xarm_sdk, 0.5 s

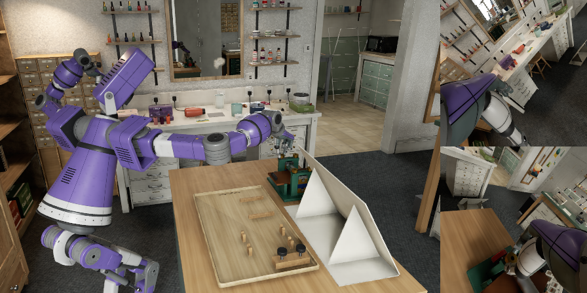R 499 -606 998, 0 0 -100, 95 -30 0, 9, tips 16 29 124, 15 63 125, 7 45 62, -10 43 56. L 402 381 1205, 0 0 -100, -94 -34 0, 96, tips 15 12 123, 21 -106 124, 4 -106 125, -13 -107 122. Base. Camera -777 -1054 1580, 80 48 -37, 51 -86 -2
right.set_servo_cartesian([498.7, -605.9, 997.5, 179.9, 0.0, 72.4])
right.set_gripper_position(82)
right.move_thumb(15.8, 29.5, 124.1)
right.move_index(15.3, 62.6, 124.9)
right.move_middle(6.7, 44.8, 62.4)
right.move_ring(-10.5, 42.7, 55.8)
left.set_servo_cartesian([402.4, 380.5, 1205.1, 179.9, 0.0, -70.1])
left.set_gripper_position(850)
left.move_thumb(15.1, 12.0, 123.1)
left.move_index(21.1, -105.7, 124.2)
left.move_middle(4.0, -106.2, 125.3)
left.move_ring(-12.5, -106.9, 121.6)
base.move(0.0, 0.0, 0.0)

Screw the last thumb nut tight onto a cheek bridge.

right.set_servo_cartesian([498.6, -605.8, 996.1, 179.9, 0.0, 57.3])
right.set_gripper_position(0)
right.move_thumb(19.5, 67.8, 105.5)
right.move_index(23.0, 26.6, 105.9)
right.move_middle(6.7, 44.8, 64.4)
right.move_ring(-10.5, 42.7, 56.8)
left.set_servo_cartesian([402.3, 380.7, 1205.0, 179.9, 0.0, -70.1])
